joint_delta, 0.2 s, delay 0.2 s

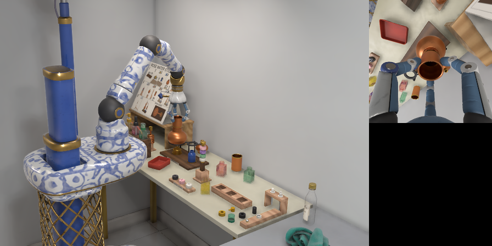R joints -11 38 16 91 -13 53 22, 532 193 206, 0 -1 -100, 98 18 0, 45, tips 0 -30 145, 26 15 146, -27 15 146. Torso joints 495. Base. Camera -832 -1779 996, 55 77 -32, 82 -58 1

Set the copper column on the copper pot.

R497511497503497486502485t500520492i473487487m526486486 B500500500
